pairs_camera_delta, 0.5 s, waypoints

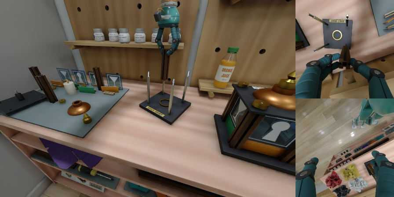R 345 52 -211, 0 85 53, -71 -38 60, 126, tips 0 -75 146, 12 74 147, -12 74 147. L 82 -210 478, 3 86 50, -73 -33 60, 20, tips 0 19 145, 12 -18 146, -12 -18 146. Base. Head 45 32. Camera 318, 0 -85 -53

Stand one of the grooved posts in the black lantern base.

R: position x=+0 y=+0 z=+0 | L: position x=+0 y=+62 z=+39 rotation rx=+0.1 ry=+0.0 rz=-0.1 grip=-15 thumb thumb_x=+0 thumb_y=-12 thumb_z=-4 index index_x=+0 index_y=+9 index_z=-3 middle middle_x=+0 middle_y=+9 middle_z=-3 | base forward=+0 left=+0 turn_left=+0.0 | head pan=-0.1 tilt=+0.0
